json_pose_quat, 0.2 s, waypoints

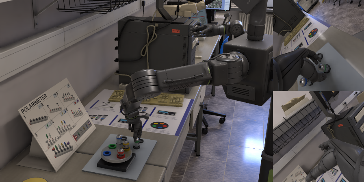R 443 -272 471, 48 86 -15, 87 -49 -6, 81, tips 13 -10 103, 18 89 104, 3 90 105, -11 90 102, -24 88 86. L 471 222 60, -6 18 -98, -34 92 19, 36, tips 13 -15 104, 19 -64 105, 5 -64 105, -9 -34 55, -18 -33 50. Base. Camera -402 1450 871, 54 -76 -36, -81 -58 0
{"right": {"position": [0.443, -0.272, 0.471], "rotation": [0.347, -0.667, -0.364, -0.549], "gripper": 0.081, "thumb": [0.013, -0.010, 0.103], "index": [0.018, 0.089, 0.104], "middle": [0.003, 0.090, 0.105], "ring": [-0.011, 0.090, 0.102], "little": [-0.024, 0.088, 0.086]}, "left": {"position": [0.471, 0.222, 0.060], "rotation": [0.016, 0.174, -0.980, -0.093], "gripper": 0.036, "thumb": [0.013, -0.015, 0.104], "index": [0.019, -0.064, 0.105], "middle": [0.005, -0.064, 0.105], "ring": [-0.009, -0.034, 0.055], "little": [-0.018, -0.033, 0.050]}, "base": [0.000, 0.000, 0.000]}

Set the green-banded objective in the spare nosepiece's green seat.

{"right": {"rotation": [0.347, -0.667, -0.364, -0.550]}, "left": {"position": [0.471, 0.222, 0.046], "rotation": [0.015, 0.173, -0.980, -0.094], "thumb": [0.013, -0.015, 0.105], "index": [0.020, -0.064, 0.106], "middle": [0.005, -0.063, 0.105], "little": [-0.018, -0.033, 0.049]}}
